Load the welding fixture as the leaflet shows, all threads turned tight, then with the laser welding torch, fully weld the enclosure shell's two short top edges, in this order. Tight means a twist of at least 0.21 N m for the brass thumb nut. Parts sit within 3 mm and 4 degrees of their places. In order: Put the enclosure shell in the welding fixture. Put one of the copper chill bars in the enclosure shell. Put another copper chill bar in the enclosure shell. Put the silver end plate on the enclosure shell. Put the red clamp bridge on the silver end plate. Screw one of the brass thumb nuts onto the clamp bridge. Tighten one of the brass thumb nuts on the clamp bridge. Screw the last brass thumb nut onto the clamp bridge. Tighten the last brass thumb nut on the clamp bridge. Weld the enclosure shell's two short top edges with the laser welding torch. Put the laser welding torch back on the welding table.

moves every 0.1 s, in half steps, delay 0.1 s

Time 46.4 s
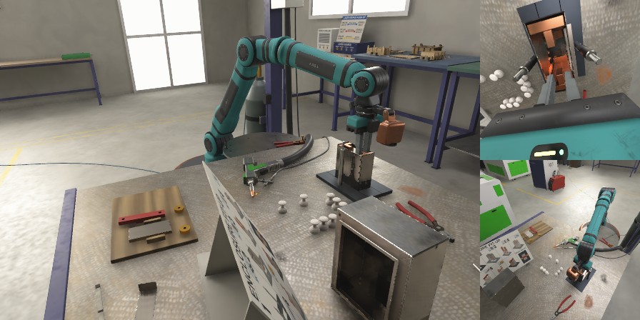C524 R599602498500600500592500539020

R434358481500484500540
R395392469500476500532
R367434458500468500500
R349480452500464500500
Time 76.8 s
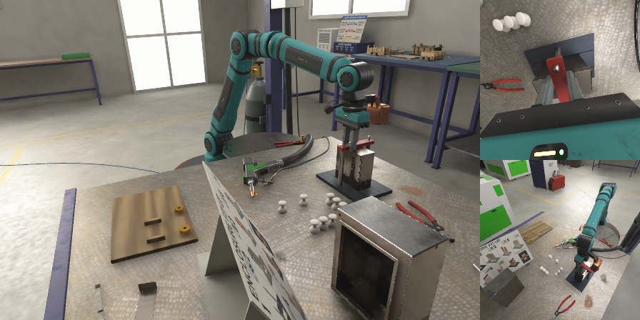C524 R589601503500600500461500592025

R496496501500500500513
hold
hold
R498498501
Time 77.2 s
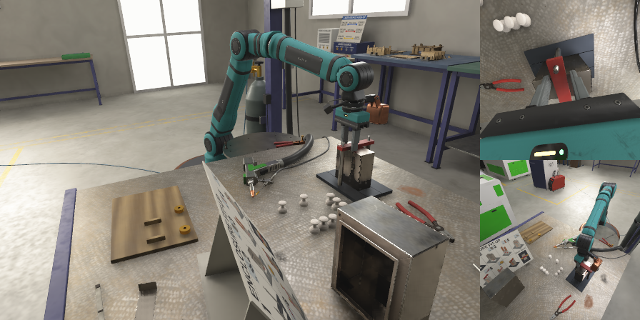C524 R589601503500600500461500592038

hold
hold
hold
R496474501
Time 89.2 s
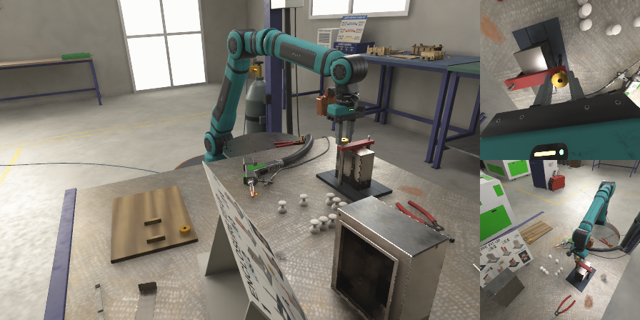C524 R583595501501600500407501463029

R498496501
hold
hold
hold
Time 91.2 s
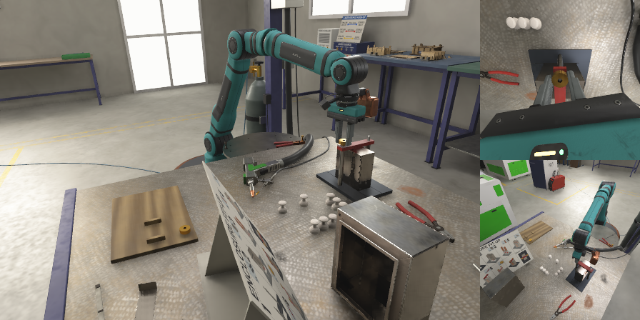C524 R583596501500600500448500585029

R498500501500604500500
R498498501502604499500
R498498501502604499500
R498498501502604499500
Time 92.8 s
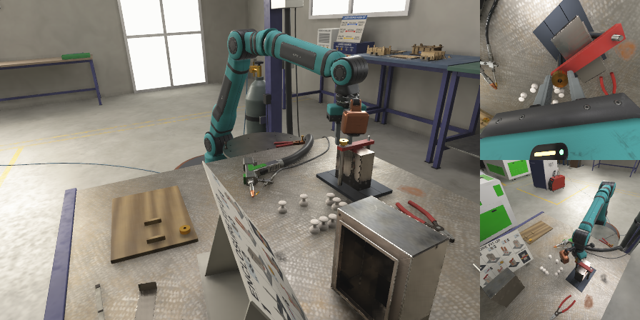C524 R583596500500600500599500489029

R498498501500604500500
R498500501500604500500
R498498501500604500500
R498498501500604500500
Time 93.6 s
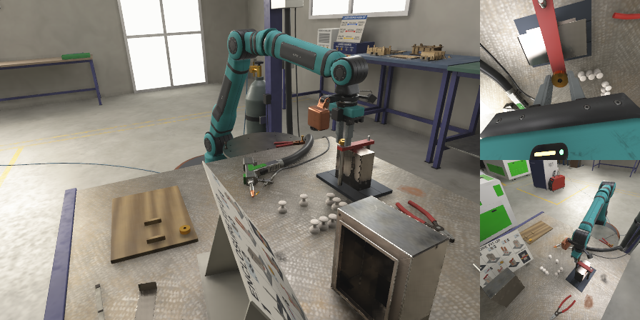C524 R583596501500600500535500406029

R498500501502604499500
R498498501502604499500
R498498501500604500500
R498498501500604500500
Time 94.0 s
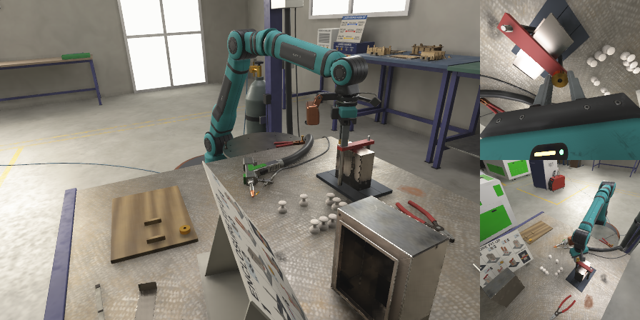C524 R583596501500600500480500402029

R498498501500600500500
R498498501502576499500
R498498501502546499500
hold
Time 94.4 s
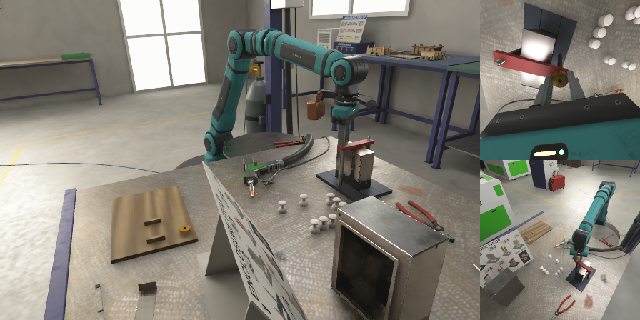C524 R583596501500600500436500423029

hold
hold
hold
R498496501500454500510
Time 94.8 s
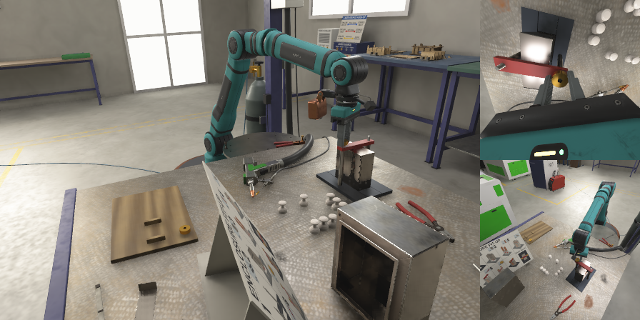C524 R583596501500600500432500427029

R498496501499408498508
R498496501499366498500
R497494503499350498500
R497496503500346500500
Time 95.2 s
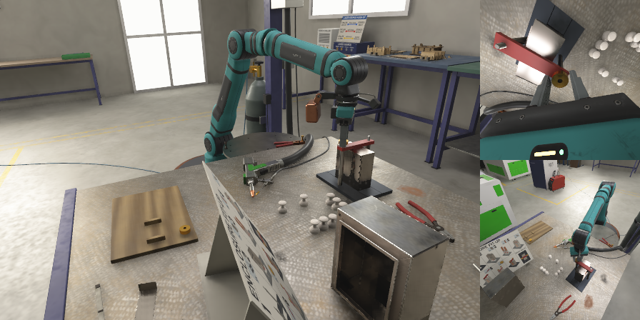C524 R583596500501600500471500404037

R498496501500344500500
R498496501498344501500
R498496501497344500500
R497496503497344500500
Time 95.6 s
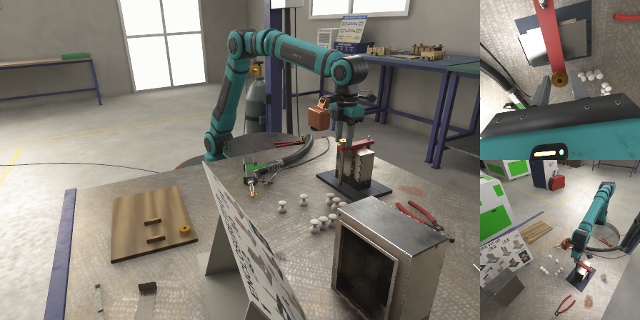C524 R583596500500600500551500414037

R497496503499344498500
R498498501500344500500
R498498501500344500500
R498498501499344498500
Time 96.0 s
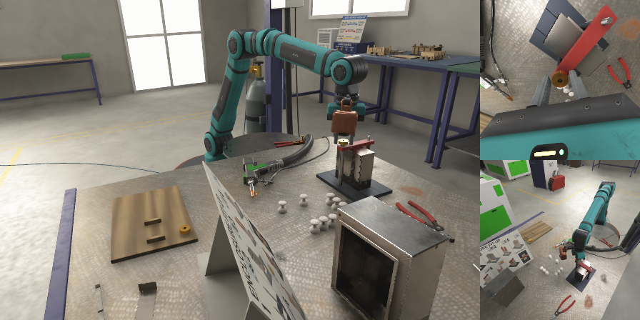C524 R583596501500600500598500480037

R497496503499344498500
R496496501499344498500
R497496500499344498500
R498496501500344500500
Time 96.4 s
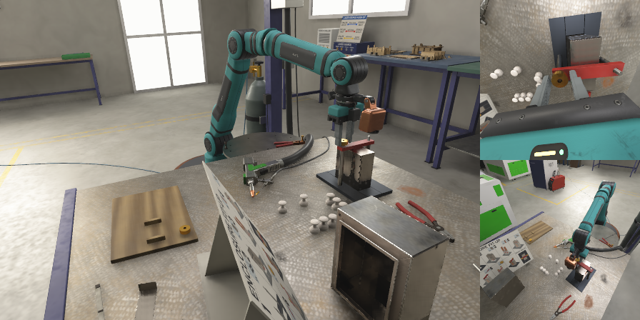C524 R583596501500600500581500559037

R498496501500344500500
R498496501500344500500
R498498501499344498500
R497498500499344498500
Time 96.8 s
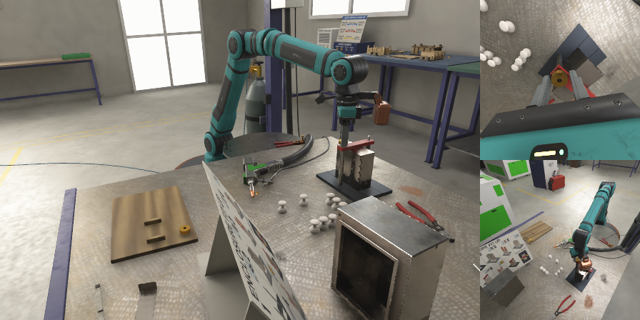C524 R583596501500600500501500600037

R497498503500344500500
R497496503500344500500
R498496501500344500500
R498496501500344500500
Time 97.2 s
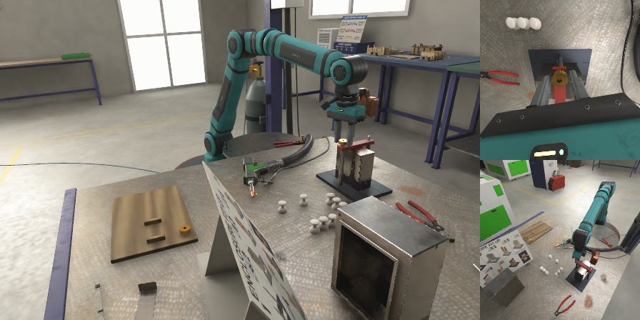C524 R583596501500600500434500575037

R497496500500344500500
R498498501498344501500
R498498501498352501500
R498498501500390500500
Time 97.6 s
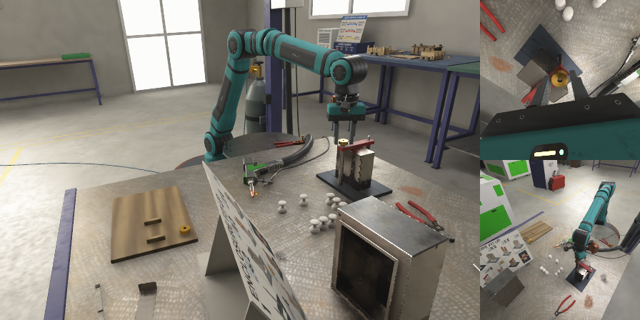C524 R583596501501600500400501502037

R498496501500442500463
R497496500500520500500
R498496501500584500500
R498496501500628500500
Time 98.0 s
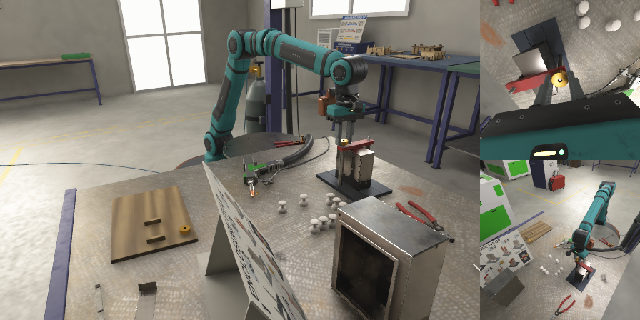C524 R583596501501600500403501474029

R498496501500648500500
R498496501500654500500
R498496501502656499500
R498496501502656499500
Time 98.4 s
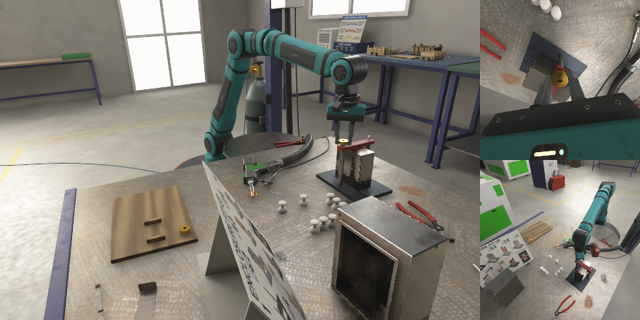C524 R583596501500600500412500548029

R498496501502656499500
R498496501502656499500
R498496501500656500500
R497496503500656500500
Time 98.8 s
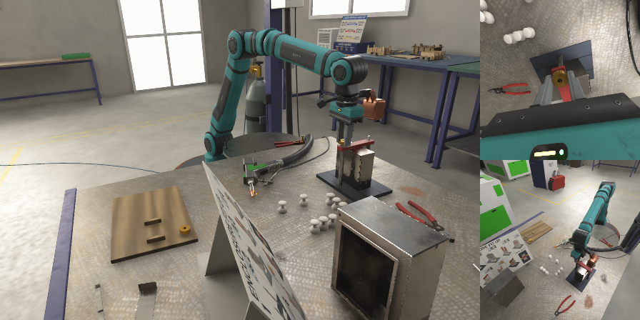C524 R583596501500600500476500597029

R497498503500656500500
R497498503502658499500
R497498503502658499500
R497498503502658499500
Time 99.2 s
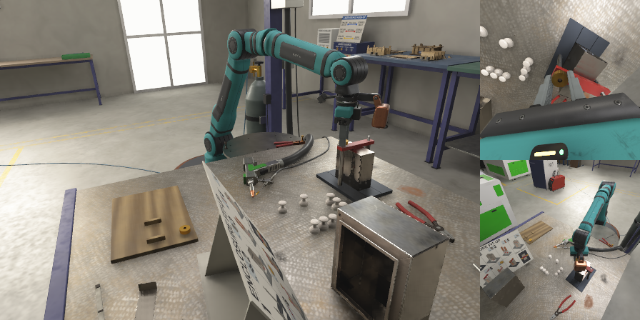C524 R583596500500600500556500583029

R497498503502656499500
R498498501502656499500
R498498501502656499500
R498498501502656499500
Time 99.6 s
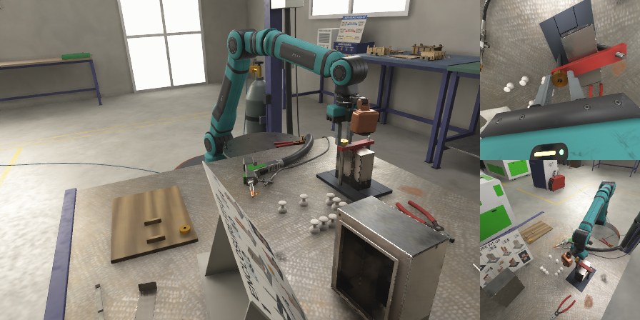C524 R583596500500600500599500514029

R498498501502656499500
R498498501502656499500
R498498501502656499500
R498498501502656499500
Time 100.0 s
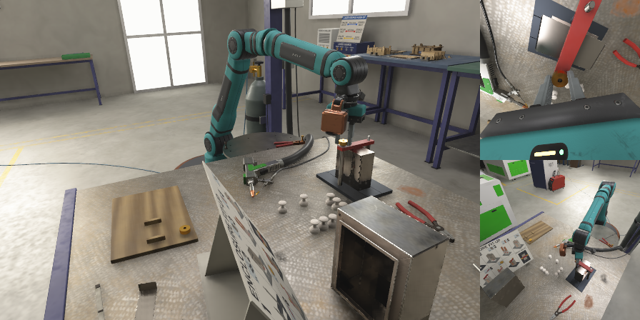C524 R583596500500600500577500436029

R498498501502656499500
R498498501502656499500
R498498501502656499500
R498498501502656499500
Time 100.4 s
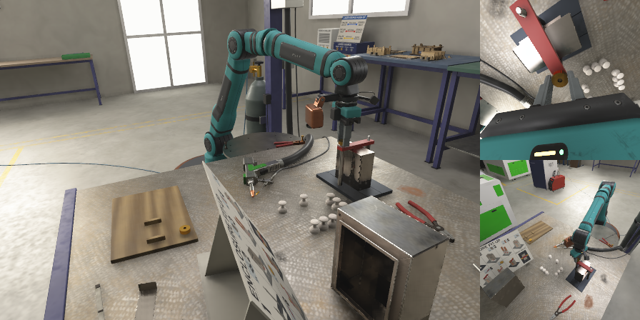C524 R583596501500600500505500400029

R498498501502650499500
R498498501502610499500
R498496501502566499500
hold
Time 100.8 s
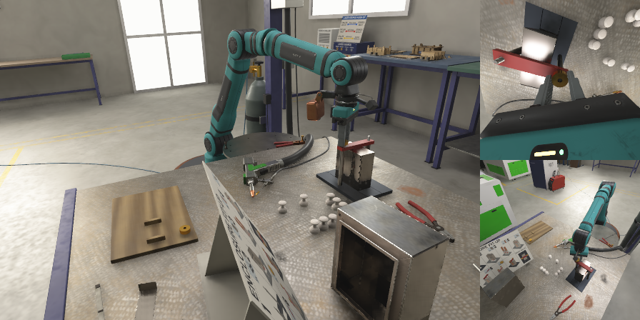C524 R583596501500600499437500423029

hold
hold
hold
R498498501502454499510
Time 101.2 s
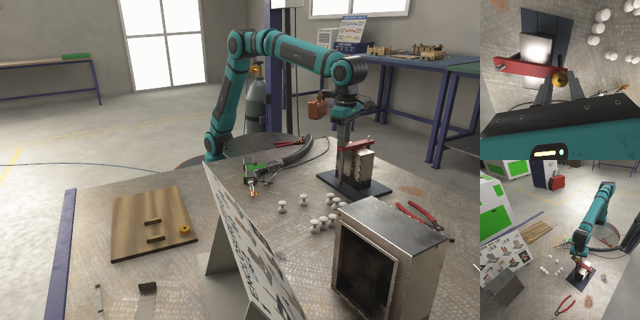C524 R583596501500600500431500427029

R498498501500408500508
R498498501500366500500
R498498501500350500500
R497496503500344500500
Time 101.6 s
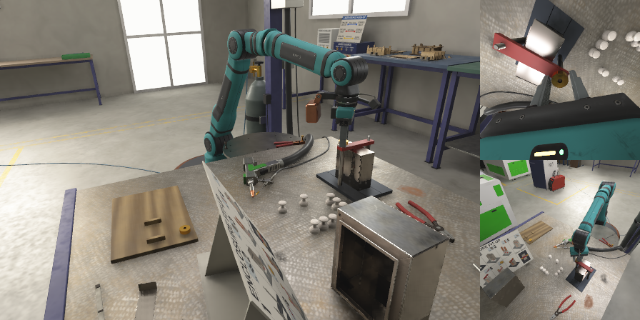C524 R583596500500600500480500402037

R497496503500344500500
R497496503499344498500
R498496501499344498500
R498498501499344498500
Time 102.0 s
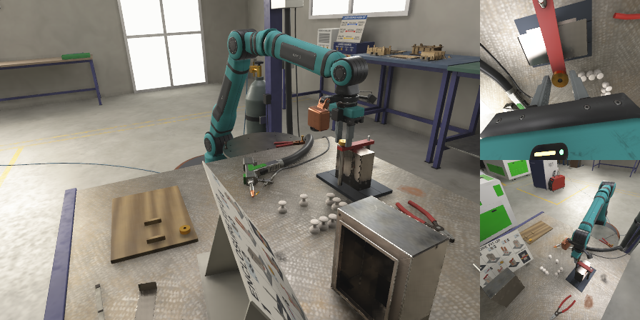C524 R583596501500600500550500414037

R498498501497344500500
R498498501497344500500
R497496503499344498500
R497496503500344500500
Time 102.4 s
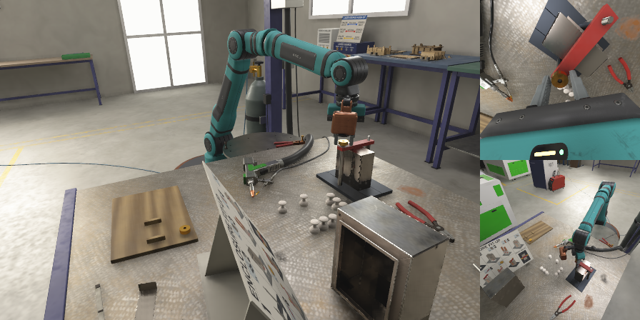C524 R583596501500600500598500479037

R498496501500344500500
R498496501499342498500
R498496501499342498500
R496496501499344498500
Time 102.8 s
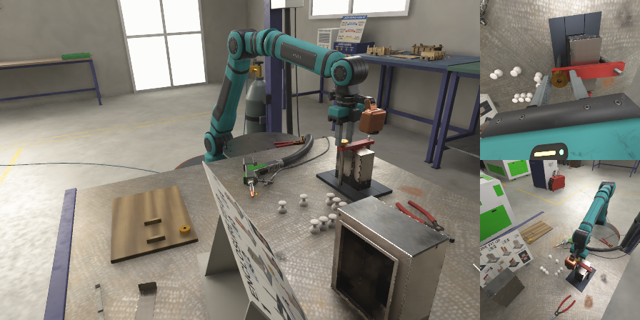C524 R583596501500600500581500558037

R497496500499344498500
R497498500500344500500
R498498501500344500500
R498498501500344500500
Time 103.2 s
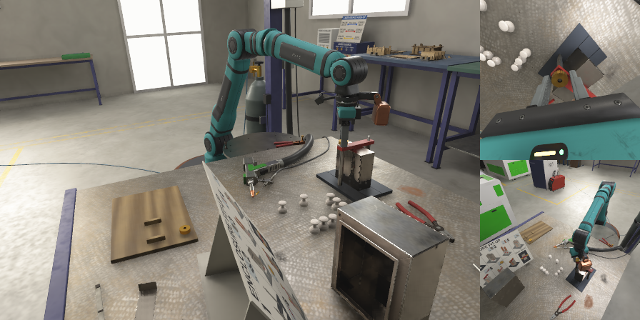C524 R583596501500600500511500599037

R498496501500344500500
R498496501500344500500
R498496501500344500500
R498498501500344500500
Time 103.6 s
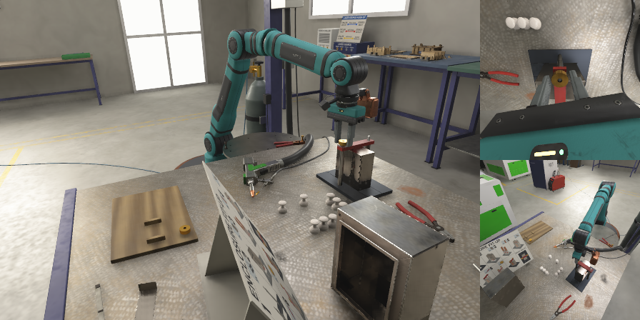C524 R583596501500600500434500575037

R498498501500344500500
R496498501500344500500
R497496503500350500500
R497496503500390500500
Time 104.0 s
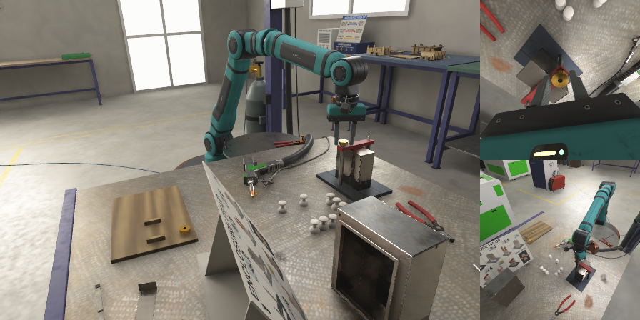C524 R583596501500600500400501492037

R498496501500442500463
R498496501500520500500
R498498501500584500500
R498498501500628500500
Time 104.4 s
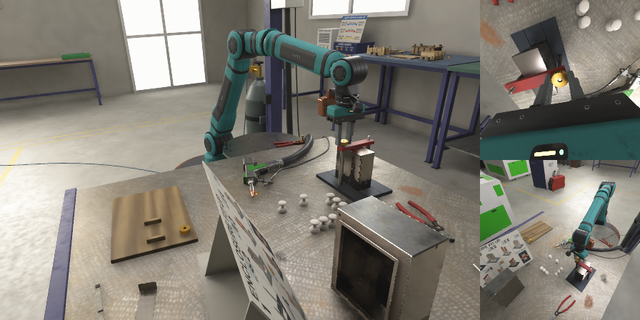C524 R583596501500600500403501474029

R498498501500648500500
R498498501500654500500
R497498500500656500500
R497498500500656500500
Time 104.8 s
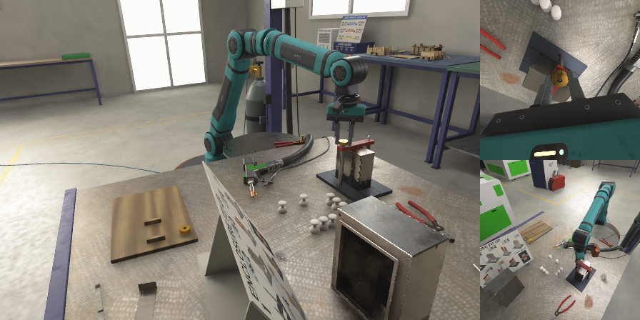C524 R583596501500600500418500557029

R497498500500656500500
R498498501502656499500
R497498503502656499500
R497498503502656499500
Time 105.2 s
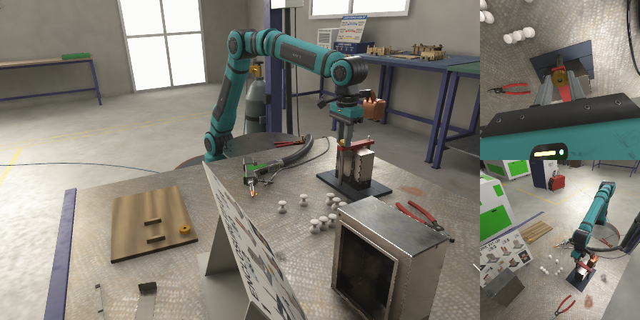C524 R583596501500600500476500597029

R497498503502656499500
R497498503502656499500
R497498503502656499500
R497498503502656499500
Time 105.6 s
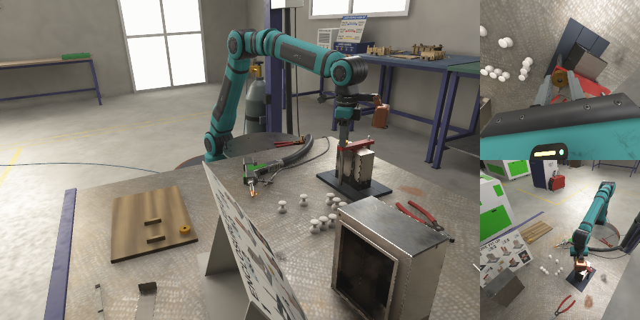C524 R583596500501600500556500583029

R497498503502656499500
R497498503502656499500
R497498503502658499500
R498498504502658499500
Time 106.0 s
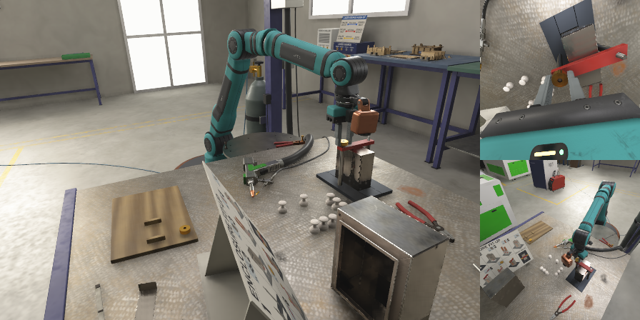C524 R583596500500600499599500515029

R498498504502658499500
R498498504502656499500
R498498504502656499500
R500498503502656499500
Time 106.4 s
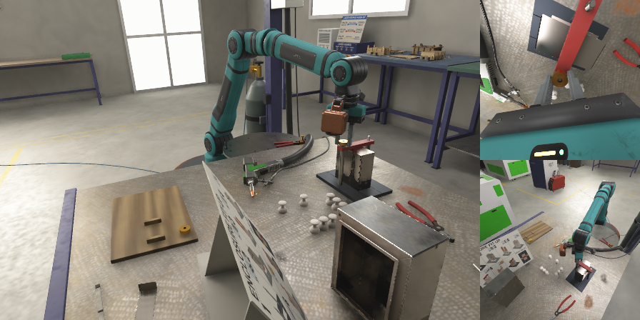C524 R583596500500600499577500436029

R500498503502656499500
R500498503502656499500
R500498503502656499500
R498498501502656499500
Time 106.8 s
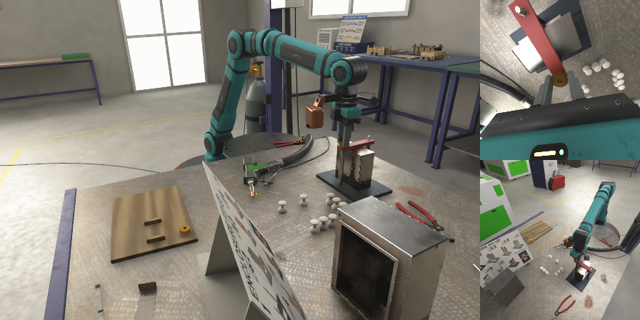C524 R583596500500600499505499400029

R498498501502648499500
R498498501502610499500
hold
R498498501500528497500
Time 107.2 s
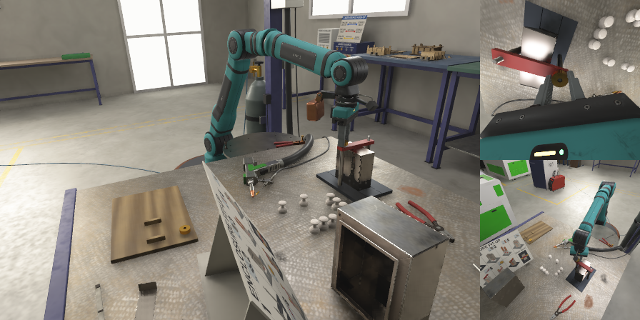C524 R583596501500600500437499422029

hold
hold
hold
R498498501502454499510
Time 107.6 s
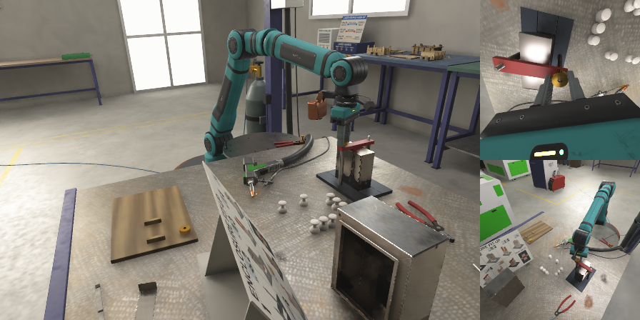C524 R583596501500600500432500427029

R498498501500406500508
R498498501500366500500
R498496501499350498500
R500496503499346498500
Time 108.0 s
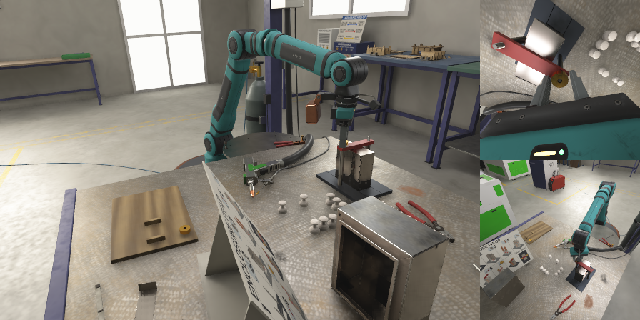C524 R583597501500600500471500404037

R498496501499344498500
R498496501498344501500
R498496501498344501500
R498496501498344501500
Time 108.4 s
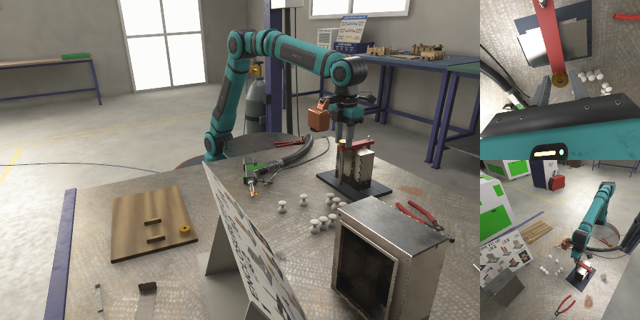C524 R583596501500600500551500414037

R497496503499344498500
R497496503499344498500
R497498503499344498500
R498498501499344498500
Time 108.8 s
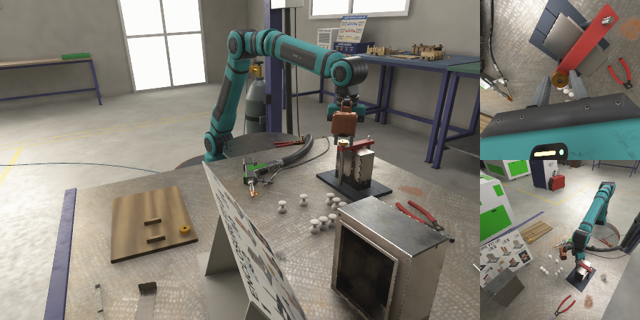C524 R583596501500600500598500479037

R498498501500344500500
R497496500500344500500
R497496500500344500500
R497496500499344498500
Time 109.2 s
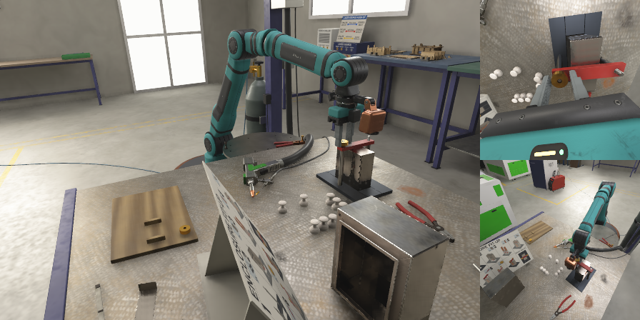C524 R583596501500600500581500558037

R498496501499344498500
R497498503499344498500
R497498503500344500500
R498498501500344500500
